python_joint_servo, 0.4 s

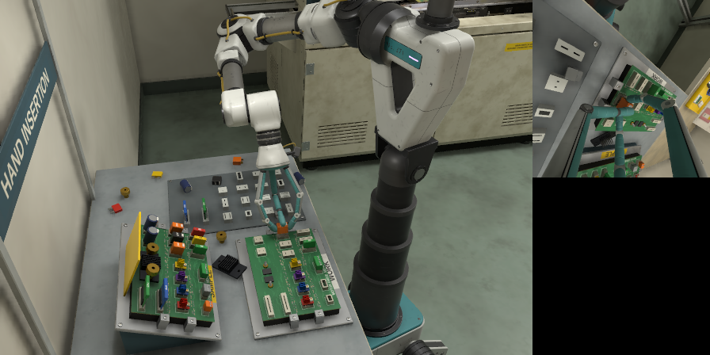R joints 59 59 -83 129 -110 54 173, 329 -30 54, 9 51 -86, 24 82 51, 26, tips 0 20 186, 16 10 200, -19 6 200. Torso joints 429. Base. Camera 758 748 892, -35 -71 -61, -89 45 -1
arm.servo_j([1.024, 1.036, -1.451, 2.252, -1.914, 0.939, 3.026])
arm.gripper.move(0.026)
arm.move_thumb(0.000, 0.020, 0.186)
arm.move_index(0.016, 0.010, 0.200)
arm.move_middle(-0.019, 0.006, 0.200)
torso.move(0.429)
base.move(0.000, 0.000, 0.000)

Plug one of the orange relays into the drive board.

arm.servo_j([1.035, 1.039, -1.443, 2.260, -1.898, 0.955, 3.030])
arm.gripper.move(0.010)
arm.move_thumb(0.000, 0.012, 0.191)
arm.move_index(0.004, 0.010, 0.197)
arm.move_middle(-0.009, 0.005, 0.198)
